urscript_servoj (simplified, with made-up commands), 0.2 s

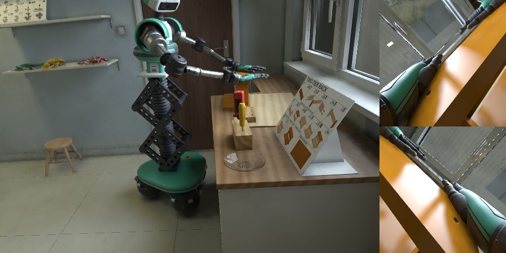R joints 53 47 -77 92 -14 -16 80, 593 -110 861, 48 25 -84, 74 40 54, 30, tips 57 104 74, 26 143 97, 5 154 102, -17 144 98, -40 123 85. L joints 58 49 -85 92 -26 -19 94, 594 123 863, 52 -21 -83, -71 42 -56, 29, tips 54 -105 74, 27 -144 97, 4 -153 102, -18 -145 97, -40 -123 85. Torso joints 293. Base. Camera 519 -1814 1291, -19 92 -36, 98 17 -9
right: servoj([0.9217, 0.8261, -1.3420, 1.5976, -0.2376, -0.2878, 1.4005])
right: rq_move(176)
right: set_thumb([0.057, 0.104, 0.074])
right: set_index([0.026, 0.143, 0.097])
right: set_middle([0.005, 0.154, 0.102])
right: set_ring([-0.017, 0.144, 0.098])
right: set_little([-0.040, 0.123, 0.085])
left: servoj([1.0204, 0.8602, -1.4831, 1.6109, -0.4563, -0.3246, 1.6408])
left: rq_move(178)
left: set_thumb([0.054, -0.105, 0.074])
left: set_index([0.027, -0.144, 0.097])
left: set_middle([0.004, -0.153, 0.102])
left: set_ring([-0.018, -0.145, 0.097])
left: set_little([-0.040, -0.123, 0.085])
set_torso([0.293])
set_base([0.000, 0.000, 0.0000])

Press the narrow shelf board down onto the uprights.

right: servoj([0.8970, 0.8244, -1.3348, 1.5814, -0.2531, -0.2891, 1.3995])
right: rq_move(177)
right: set_thumb([0.056, 0.104, 0.075])
right: set_ring([-0.017, 0.145, 0.097])
left: servoj([0.9934, 0.8586, -1.4776, 1.5934, -0.4744, -0.3262, 1.6412])
left: rq_move(177)
left: set_thumb([0.053, -0.105, 0.074])
left: set_index([0.026, -0.144, 0.097])
left: set_ring([-0.018, -0.145, 0.098])
left: set_little([-0.040, -0.122, 0.086])
set_torso([0.291])
